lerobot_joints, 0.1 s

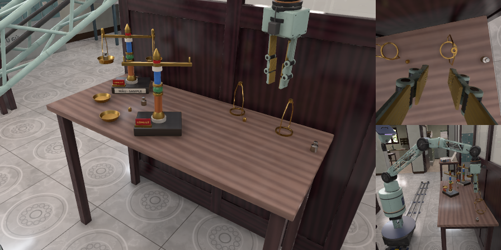R joints 30 53 51 0 71 -1, 934 -514 984, 7 -4 -100, -48 -88 0, 43. Torso joints 11. Base. Camera -106 -638 1365, 79 35 -50, 42 -91 2
{"j1.pos": 29.7, "j2.pos": 53.0, "j3.pos": 51.4, "j4.pos": 0.1, "j5.pos": 71.0, "j6.pos": -0.8, "grip.pos": 25, "t1.pos": 11.2, "forward.pos": 0.0, "left.pos": 0.0, "turn_left.pos": 0.0}

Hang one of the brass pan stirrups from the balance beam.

{"j1.pos": 31.2, "j2.pos": 57.3, "j3.pos": 44.5, "j4.pos": 1.0, "j5.pos": 71.8, "j6.pos": -11.1, "grip.pos": 25, "t1.pos": 11.2, "forward.pos": -0.1, "left.pos": -0.1, "turn_left.pos": 0.0}
